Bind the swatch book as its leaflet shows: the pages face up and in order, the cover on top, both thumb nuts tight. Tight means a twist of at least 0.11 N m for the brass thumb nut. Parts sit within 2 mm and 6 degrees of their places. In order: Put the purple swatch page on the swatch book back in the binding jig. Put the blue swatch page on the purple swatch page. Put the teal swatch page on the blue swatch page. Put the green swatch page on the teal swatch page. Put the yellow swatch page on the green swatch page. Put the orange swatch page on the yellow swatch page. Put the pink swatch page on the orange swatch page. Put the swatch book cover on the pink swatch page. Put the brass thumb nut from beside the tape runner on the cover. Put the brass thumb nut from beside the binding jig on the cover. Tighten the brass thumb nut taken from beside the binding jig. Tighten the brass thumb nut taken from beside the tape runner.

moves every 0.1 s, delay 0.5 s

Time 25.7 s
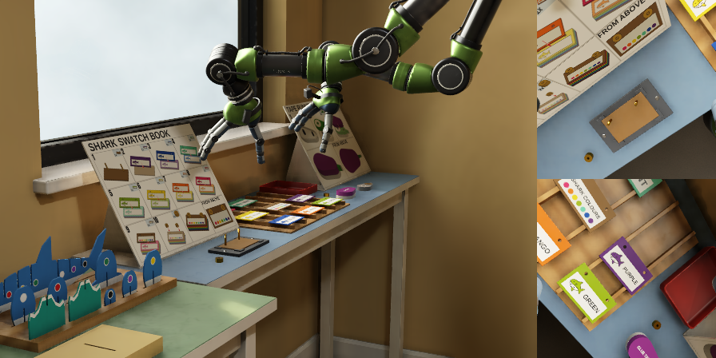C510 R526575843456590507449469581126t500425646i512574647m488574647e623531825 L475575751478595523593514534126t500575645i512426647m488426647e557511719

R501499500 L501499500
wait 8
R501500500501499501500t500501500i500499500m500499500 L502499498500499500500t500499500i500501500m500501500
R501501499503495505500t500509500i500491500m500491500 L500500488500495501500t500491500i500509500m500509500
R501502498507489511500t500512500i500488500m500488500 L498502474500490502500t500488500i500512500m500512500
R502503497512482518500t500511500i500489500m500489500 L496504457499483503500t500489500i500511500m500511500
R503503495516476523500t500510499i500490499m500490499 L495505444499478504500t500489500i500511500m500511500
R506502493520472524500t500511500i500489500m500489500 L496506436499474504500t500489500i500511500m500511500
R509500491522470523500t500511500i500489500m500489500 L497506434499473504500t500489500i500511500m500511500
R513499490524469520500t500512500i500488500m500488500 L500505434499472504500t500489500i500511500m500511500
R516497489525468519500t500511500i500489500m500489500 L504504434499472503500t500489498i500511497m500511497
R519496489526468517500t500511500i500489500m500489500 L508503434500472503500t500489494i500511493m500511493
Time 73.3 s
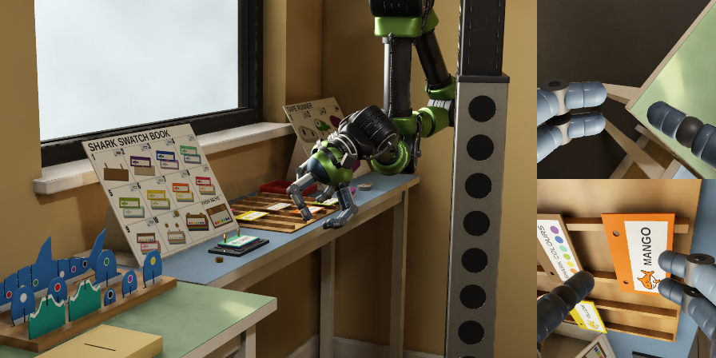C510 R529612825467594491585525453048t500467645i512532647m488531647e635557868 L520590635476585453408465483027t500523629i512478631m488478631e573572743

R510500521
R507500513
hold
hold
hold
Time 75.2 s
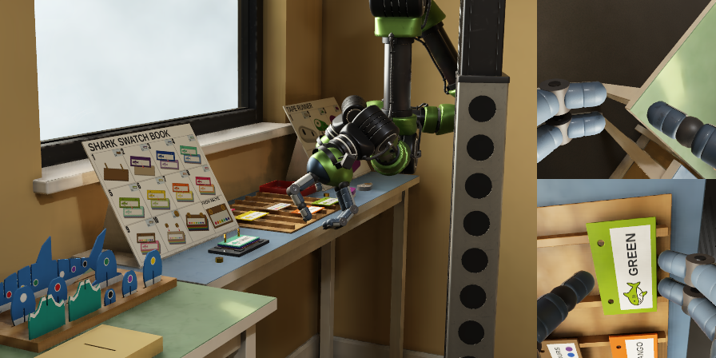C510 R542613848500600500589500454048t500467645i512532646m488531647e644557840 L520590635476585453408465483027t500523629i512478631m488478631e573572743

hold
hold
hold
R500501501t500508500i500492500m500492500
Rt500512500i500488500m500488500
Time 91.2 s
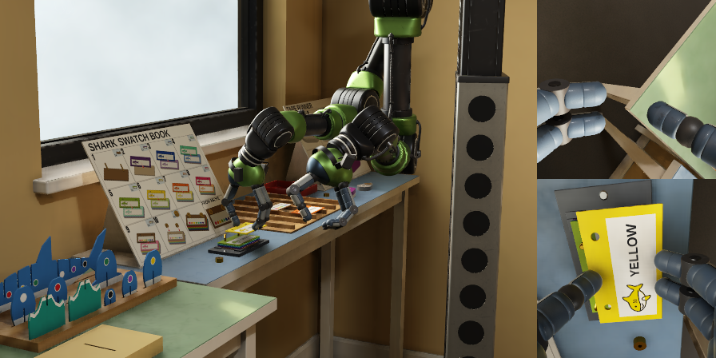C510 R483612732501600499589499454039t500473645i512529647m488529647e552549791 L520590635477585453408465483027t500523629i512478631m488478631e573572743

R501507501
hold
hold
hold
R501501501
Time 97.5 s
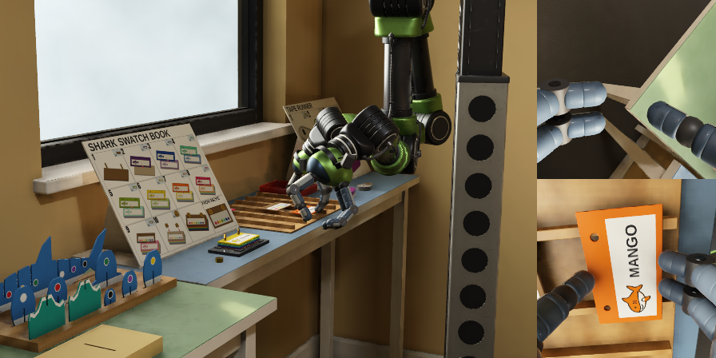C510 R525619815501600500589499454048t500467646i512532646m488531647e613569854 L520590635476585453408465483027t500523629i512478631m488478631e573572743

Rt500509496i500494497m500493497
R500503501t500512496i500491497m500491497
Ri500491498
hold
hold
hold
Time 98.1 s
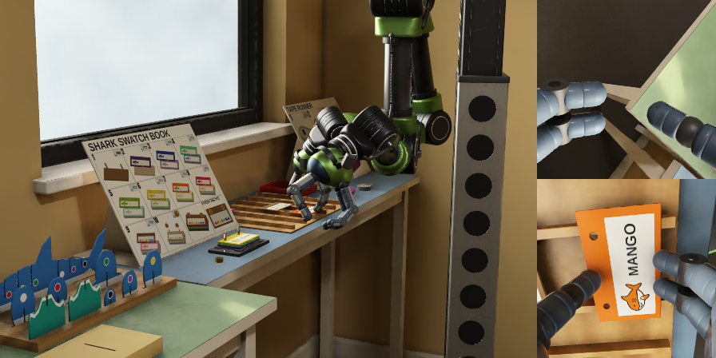C510 R525619815500600500589500454039t500472646i512528647m488528647e613569854 L520590635476585453408465483027t500523629i512478631m488478631e573572743

hold
R501499501
R500489500
R499479496
R491476480
R483482462
R476490448
R473496442
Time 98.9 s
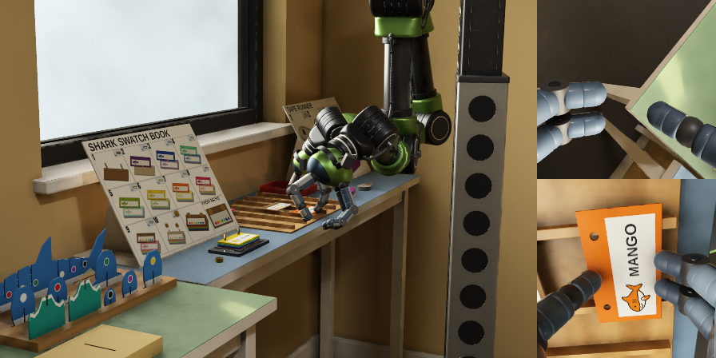C510 R525618815501600500589499454039t500472645i512529647m488528647e613569854 L520590635476585453408465483027t500523629i512478631m488478631e573572743

R473499440
R473499440500501500500
R473499440
R473499441
R474499441
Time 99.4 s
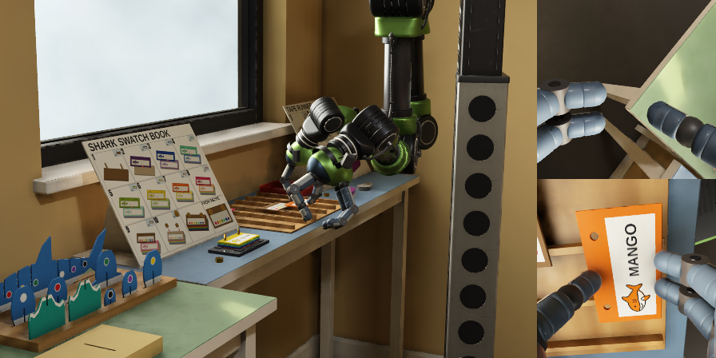C510 R517611799501600500589500454039t500472645i512528647m488528647e598572845 L520590635477585453408465483027t500523629i512478631m488478631e573572743

R474499441
R473499441
R473499441
R474499442499500501500
R475499443
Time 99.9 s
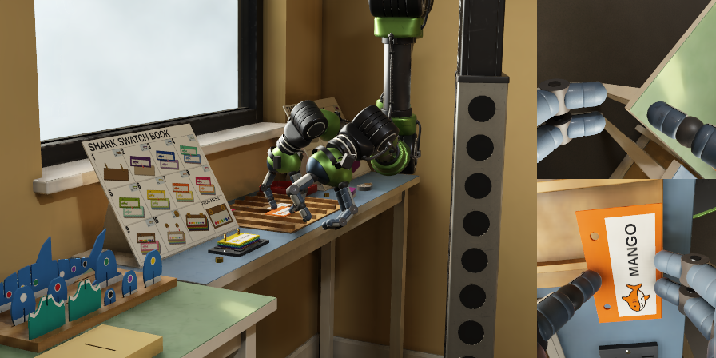C510 R505611772501600501589500454039t500472645i512528647m488528647e578571826 L520590635477585453408466483027t500523629i512478631m488478631e573572743

R478499450
R482499460
R488499473
R493499483
R497499492
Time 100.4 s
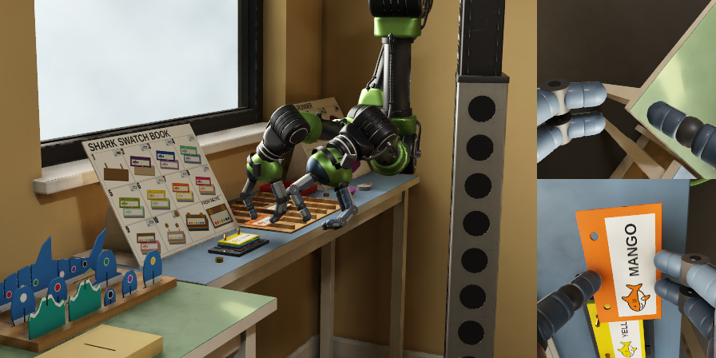C510 R492612745501600501589500454039t500472645i512528647m488528647e562560804 L520590635477585453408466483027t500523629i512478631m488478631e573572743

hold
hold
hold
R493499499
R486500498499499500500
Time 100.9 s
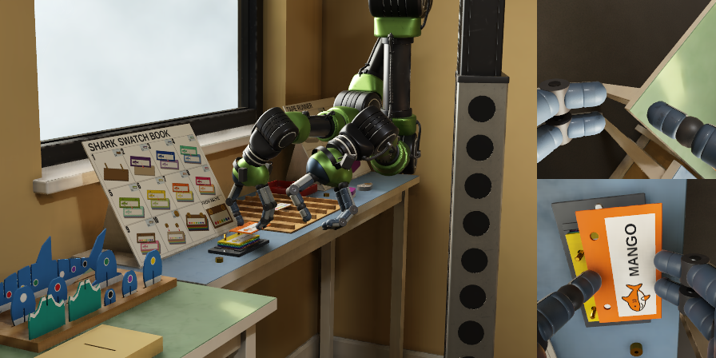C510 R486612733500600500589500454039t500472645i512528647m488528647e555551793 L520590635477585453408466483027t500523629i512478631m488478631e573572743

R483502497499499499500
R486504498
R492505499
R497507500
R500510500
R501511501
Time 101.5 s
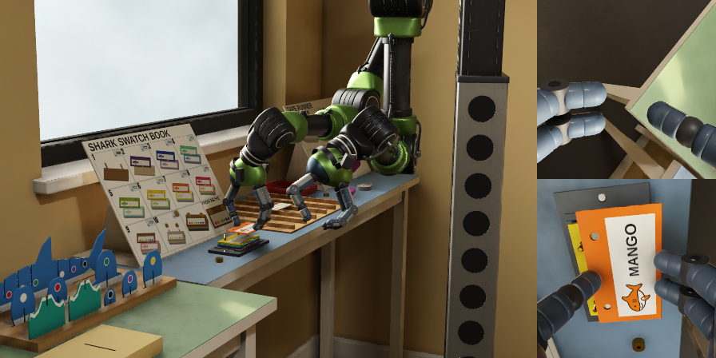C510 R483612732500600500589499454039t500472645i512528647m488528647e552549791 L520590635476585453408465483027t500523629i512478631m488478631e573572743

R501508501
hold
hold
hold
R502501501
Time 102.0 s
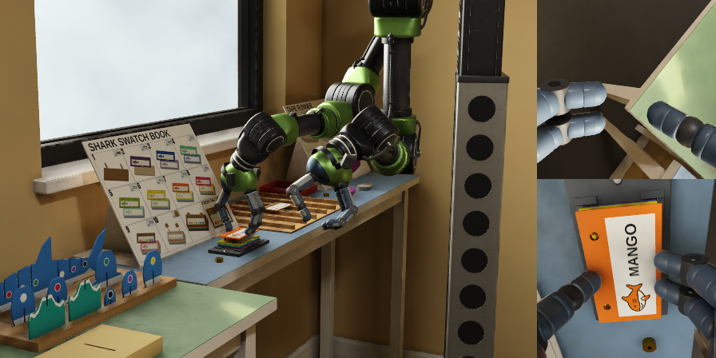C510 R480615731501600499589499454039t500472645i512528647m488528647e550546789 L520590635476585453408465483027t500523629i512478631m488478631e573572743

R502498501
hold
R502498501
hold
R502500501
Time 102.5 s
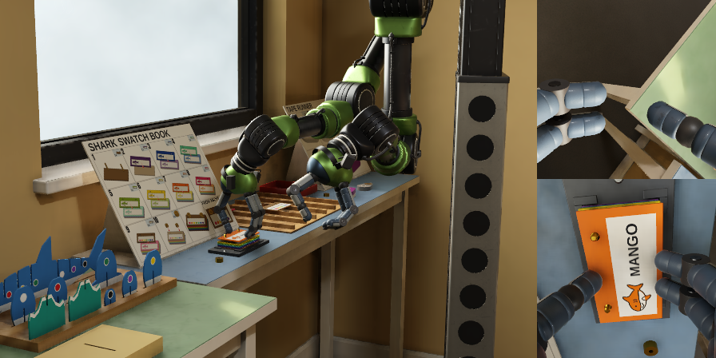C510 R480616731500600500589499454039t500473645i512529647m488529647e550546789 L520591635476585453408465483027t500523629i512478631m488478631e573572743

R501503501
R501505501
hold
hold
hold
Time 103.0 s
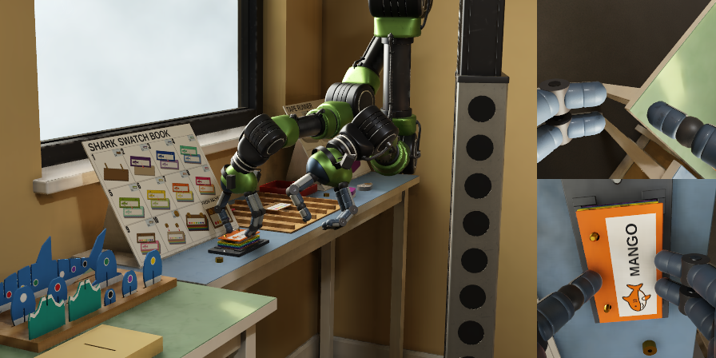C510 R480616731501600499589499454039t500473645i512529647m488529647e550547790 L520590635477585453408465483027t500523629i512478631m488478631e573572743

R501501501
R501498501
hold
R501498501
hold
R501500501
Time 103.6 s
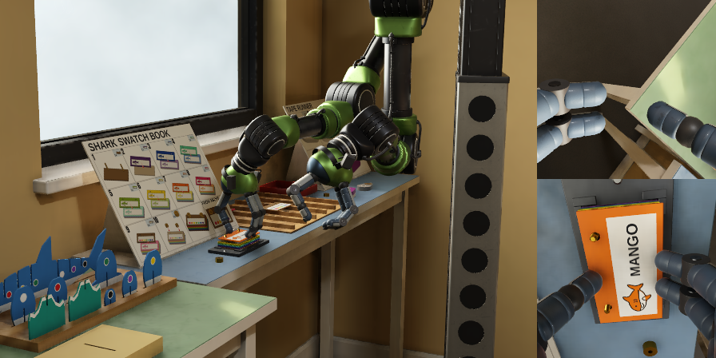C510 R480616731501600500589499454039t500473645i512529647m488529647e550546789 L520590635476585453408465483027t500523629i512478631m488478631e573572743

R501502501
R501504501
R501503501
hold
hold
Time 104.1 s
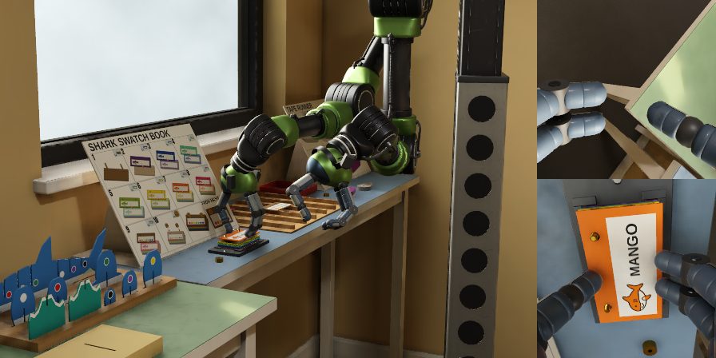C510 R480616731501600499589499454039t500473645i512529647m488529647e550546790 L520590635477585453408465483027t500523629i512478631m488478631e573572743

hold
Rt500509498i500491498m500491498
Rt500504499i500496499m500496499
Rt500497500i500501499m500501499
Rt500495501i500503500m500503500
Rt500494500i500503500m500503500
Rt500496500
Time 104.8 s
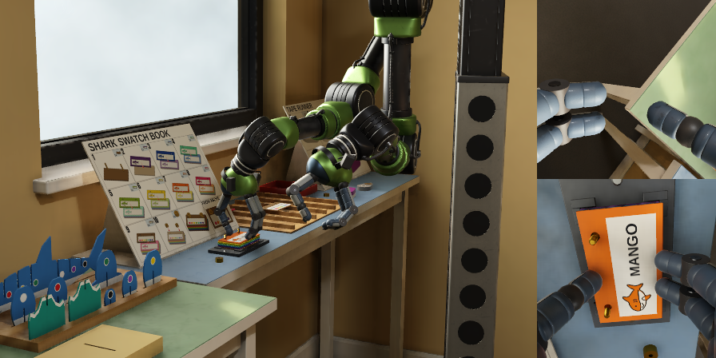C510 R480617732501600499589499454039t500473645i512529647m488529647e550546790 L520590635477585453408465483027t500523629i512478631m488478631e573572743

hold
hold
hold
R501498501t500501500
R501491501
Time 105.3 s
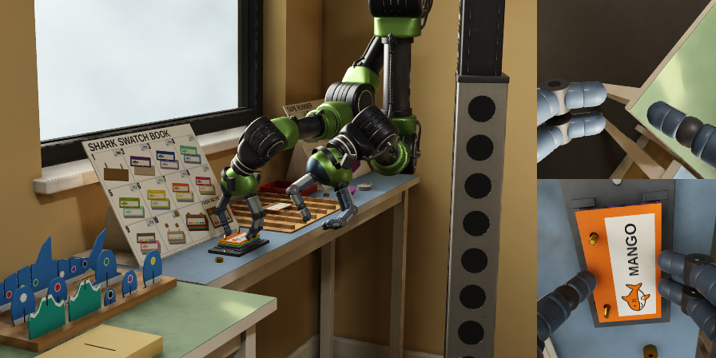C510 R480617732501600499589499454047t500467645i512531647m488531647e550546790 L520590635477585453408466483027t500523629i512478631m488478631e573572743

R501480502
R502475511498500503500
R505479528494500507500
R508486544491500510500
R511492557489500514500
R512496565488500516500
R512499569489501518500
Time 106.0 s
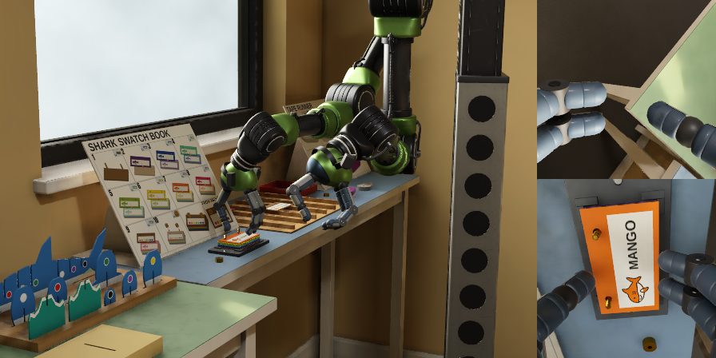C510 R480612732500600499589499455047t500468645i512531647m488531647e551548791 L520591634477585453408466483027t500523629i512478631m488478631e573572743

R512500570490501519500
R513501570491501521500
R513501570494501519500
R510500569501501509500
R505499567508501497500
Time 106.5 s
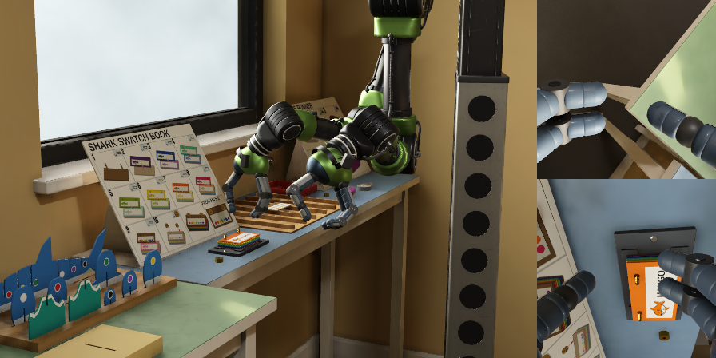C510 R483608756480596483588510454047t500468645i512531647m488531647e570568818 L520590635476585453408465483027t500523629i512478631m488478631e573572743

R492501564513501488500
R478504559514501484500
R462507550512501482500
R453509541511501481500
R453508530509500480500
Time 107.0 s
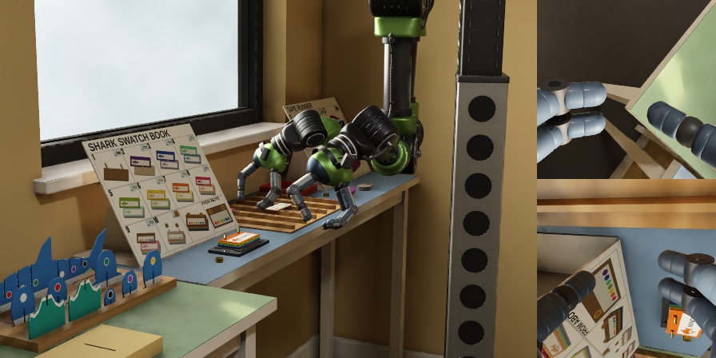C510 R487608787462590479584524452047t500468645i512531647m488531647e592573840 L520590635476585453408465483027t500523629i512478631m488478631e573572743

R460506522507500481500
R473503514504500487500
R484501509
R494499505
R499499503
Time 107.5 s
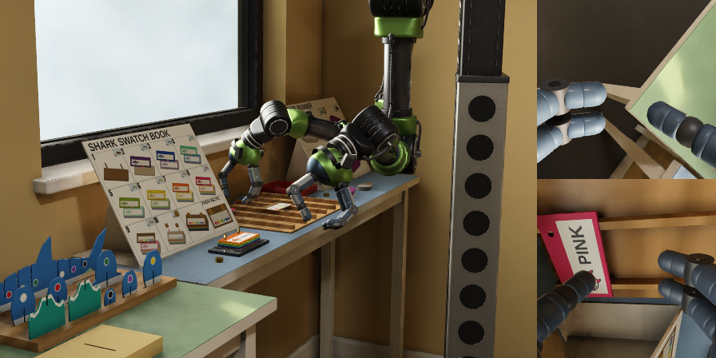C510 R472612808489599496589509454047t500468645i512531647m488531647e574571833 L520590635476585453408465483027t500523629i512478631m488478631e573572743

hold
hold
hold
R498505496
R496511493
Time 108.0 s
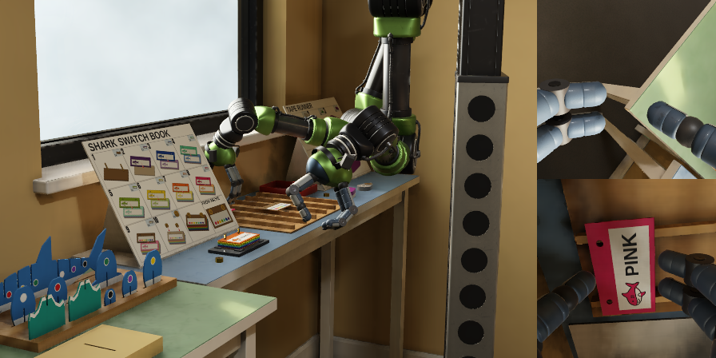C510 R465613812500600500589500455047t500468645i512531647m488531647e562567830 L520590635476585453408465483027t500523629i512478631m488478631e573572743

R495516492
R497517494
R499512497
hold
hold
hold
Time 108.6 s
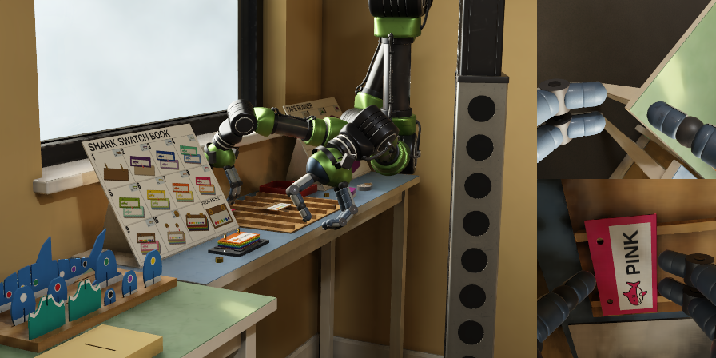C510 R463615811500600500589500454047t500468645i512531647m488531647e561567830 L520590635477585453408466483027t500523629i512478631m488478631e573572743

hold
R501501501t500508500i500492500m500491500
Rt500512500i500488500m500488500
Rt500512500i500488500m500488500
Rt500502499i500498499m500498499
R501503501t500506497i500496498m500495498
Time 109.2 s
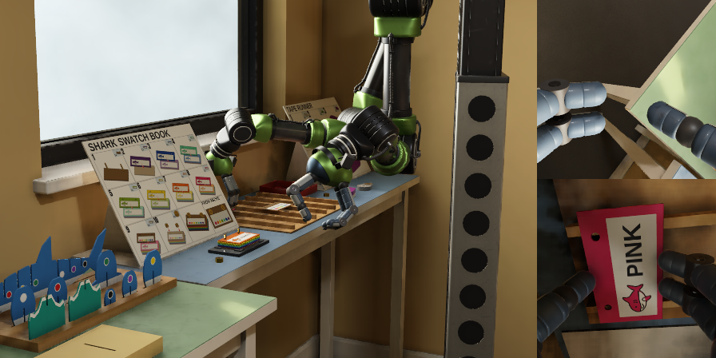C510 R462619809500600500589500454047t500468645i512532647m488532647e560567829 L520590635476585453408465483027t500523629i512478631m488478631e573572743

R501503501501501500500t500511496i500492497m500492497
hold
Rm500491498
hold
hold
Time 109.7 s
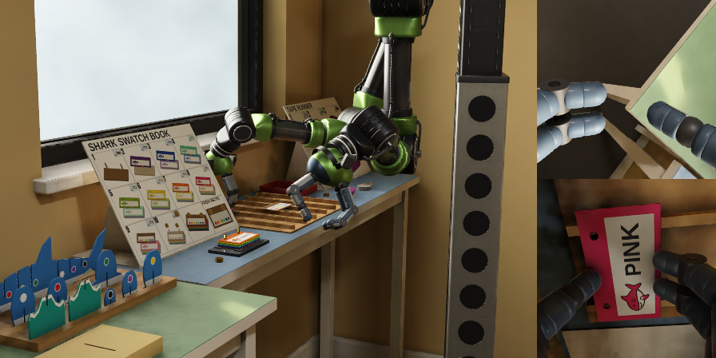C510 R462619809500600500589500454039t500472646i512528647m488528647e560567829 L520591635476585453408465483027t500523629i512478631m488478631e573572743

R501501501
hold
R502495501
R502485500
R511477496
R527477489
R544484483
R554492479
R556497475
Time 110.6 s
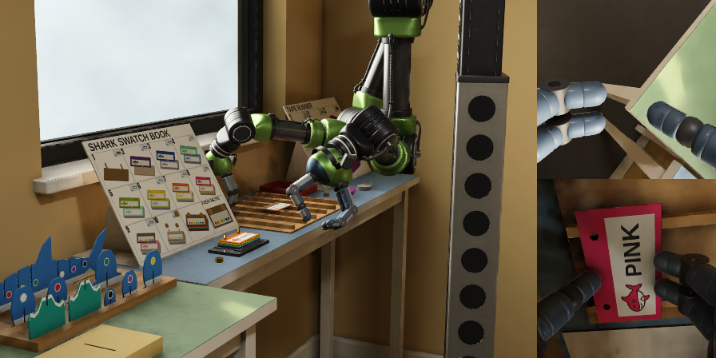C510 R463617810500600500589500454039t500472645i512528647m488528647e560567829 L519591635477585453408466483027t500523629i512478631m488478631e573572743

R553499470
R544500462
R533500452
R519500444
R506500440
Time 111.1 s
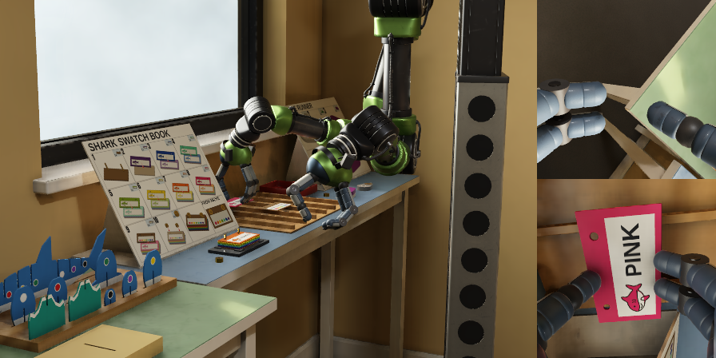C510 R480611802499600501589501454039t500472645i512528647m488528647e573570831 L520590635476585453408465483027t500523629i512478631m488478631e573572743

R497500439
R493500439
R492499439
R492499439
R492499440
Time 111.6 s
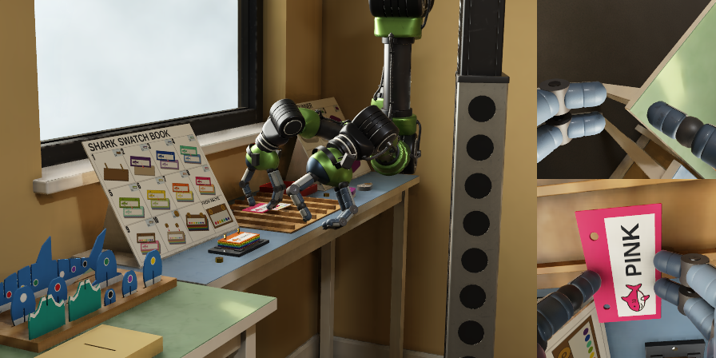C510 R493611780500600501589501454039t500472645i512528647m488528647e575570826 L520590635477585453408466483027t500523629i512478631m488478631e573572743

R492499441
R493499447
R495499456
R497499468
R498499480
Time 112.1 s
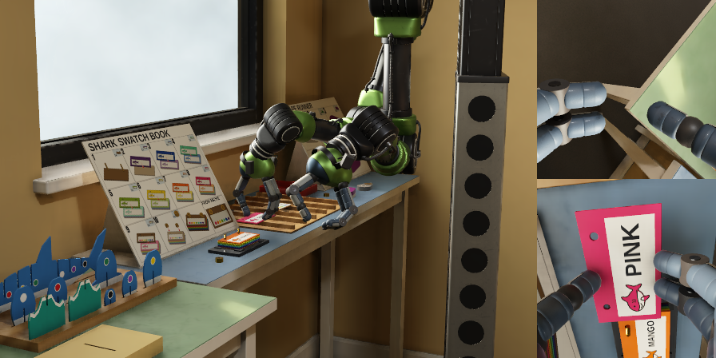C510 R489611753500600501589500454039t500472645i512528647m488528647e562562808 L520590635477585453408466483027t500523629i512478631m488478631e573572743

R499499489
hold
R501499499499500500500
hold
R501499501
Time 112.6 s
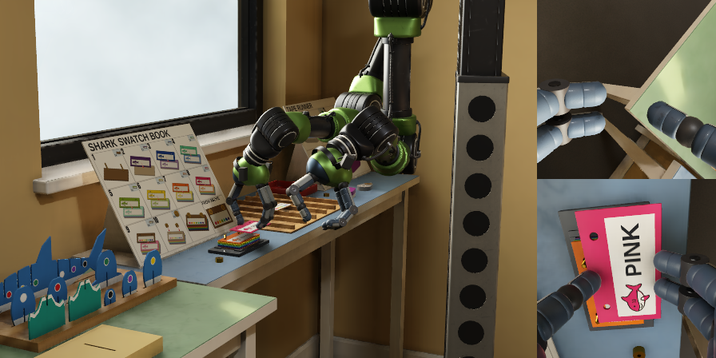C510 R486611734500600501589500454039t500472645i512528647m488528647e555552793 L520591634477585453408466483027t500523629i512478631m488478631e573572743

hold
hold
R494499499
R487500498499499500500
R484502498
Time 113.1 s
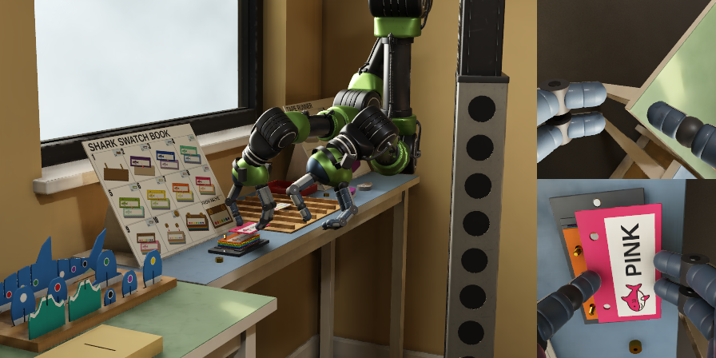C510 R486611733500600500589500454039t500472645i512528647m488528647e555551793 L520590635477585453408466483027t500523629i512478631m488478631e573572743

R486505498
R492506499
R497507500
R500508501
R501509501
hold
R501503501
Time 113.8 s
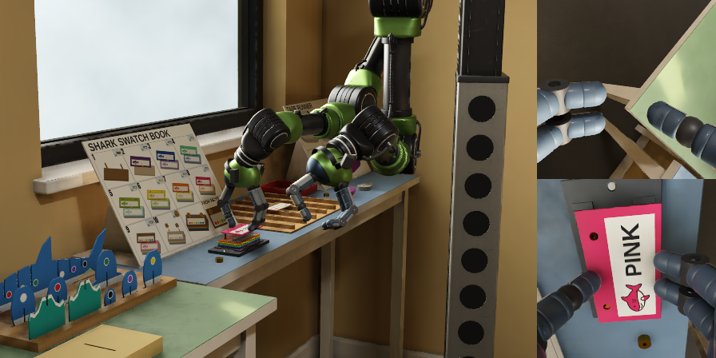C510 R481613731501600500589499454039t500472645i512528647m488528647e551547790 L519591635477585453408466483027t500523629i512478631m488478631e573572743

hold
hold
hold
hold
Rt500510497i500492498m500492498
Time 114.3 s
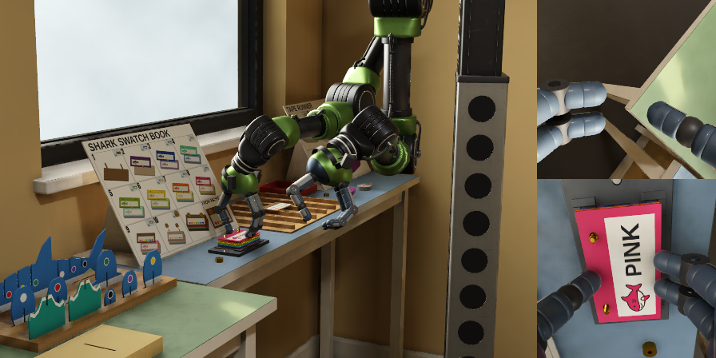C510 R480616731500600499589499454039t500472645i512528647m488528647e550547790 L520590635477585453408465483027t500523629i512478631m488478631e573572743

R501499500t500504499i500497499m500497499
Rt500498500i500502500m500502500
Rt500496500i500503500m500503500
Rt500495500i500504500m500504500
Rt500495500i500503500m500503500
R501499501i500501500m500501500
Rt500499500
R501498501
Rt500501500
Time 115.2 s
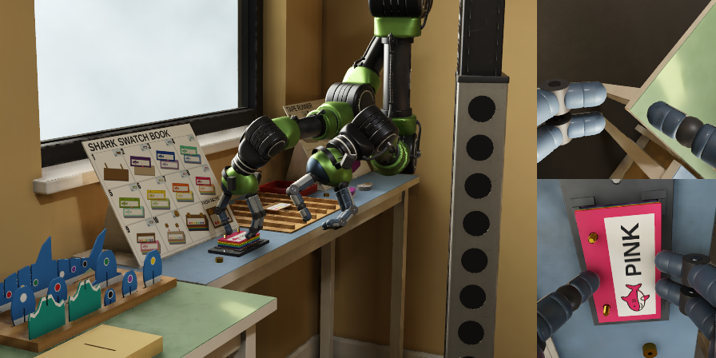C510 R480617731500600499589499454044t500469645i512530647m488530647e550547790 L520590635477585453408466483027t500523629i512478631m488478631e573572743

R501492501
R502482502
R504477511498500502500
R508481527494500506500
R512488543490500511500
R516495556488500514500
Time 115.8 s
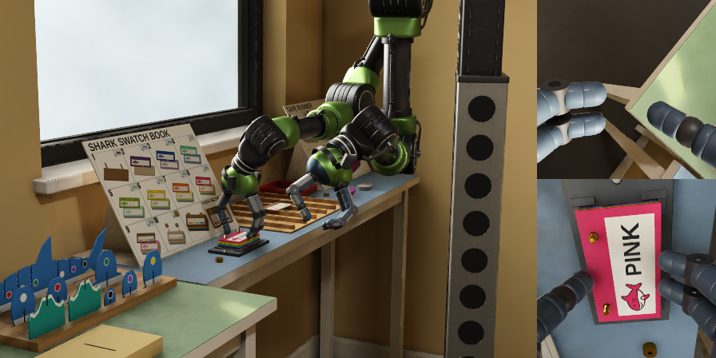C510 R480616731500600499589499454048t500467645i512532647m488532647e550547790 L520590635477585453408466483027t500523629i512478631m488478631e573572743

R518499563488500516500
R519502565489501517500
R519503565489501518500
R519503565490502519500
R519503565492501519500
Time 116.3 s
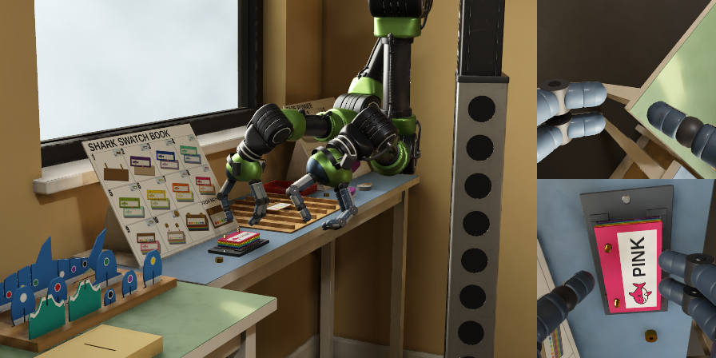C510 R482609741492599491589503454047t500467645i512532647m488532647e562561806 L520591634477585453408466483027t500523629i512478631m488478631e573572743

R518503565497502514500
R518503564502502507500
R516502563507502498500
R515502562511502490500
R515502561513502485500
